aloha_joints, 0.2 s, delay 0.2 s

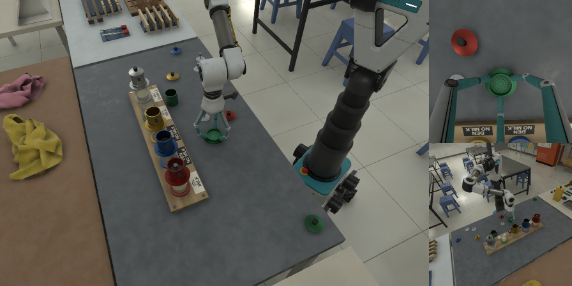R joints 98 61 -124 116 79 -63 22, 492 -318 20, 0 0 -100, 82 57 0, 56, tips 0 -34 200, 30 17 200, -30 17 200. Torso joints 404. Base. Camera 998 184 860, -44 -44 -78, -69 73 -2
[1.702, 1.060, -2.170, 2.032, 1.383, -1.104, 0.392, 0.32, 0.000, -0.034, 0.200, 0.030, 0.017, 0.200, -0.030, 0.017, 0.200, 0.404, 0.000, 0.000, 0.000]

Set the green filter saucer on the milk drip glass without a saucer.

[1.701, 1.061, -2.170, 2.032, 1.382, -1.103, 0.392, 0.22, 0.000, -0.023, 0.197, 0.016, 0.009, 0.196, -0.016, 0.008, 0.196, 0.404, 0.000, 0.000, 0.000]
